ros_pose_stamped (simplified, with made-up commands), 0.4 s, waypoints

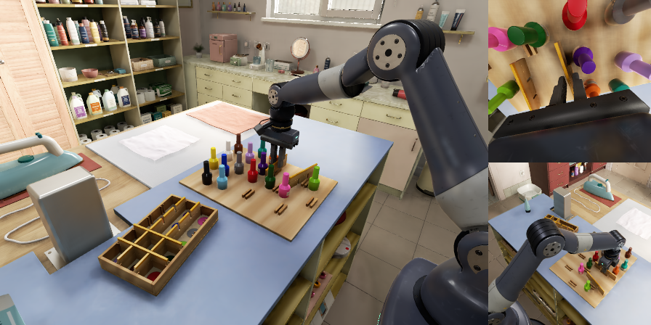R 591 -162 47, 0 0 -100, 100 4 0, 15. Base. Camera 205 499 492, 53 -68 -51, -78 -63 2
pose: {position: {x: 0.5906, y: -0.1622, z: 0.0472}, orientation: {x: -0.693, y: -0.721, z: -0.001, w: 0.002}}
gripper: {position: 0.0150}
base: {forward: 0.0000, left: 0.0000, turn_left: 0.000}

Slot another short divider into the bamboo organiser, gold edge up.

pose: {position: {x: 0.5904, y: -0.1623, z: 0.0472}, orientation: {x: -0.695, y: -0.719, z: 0.002, w: 0.002}}
gripper: {position: 0.0000}
base: {forward: 0.0002, left: -0.0004, turn_left: 0.001}
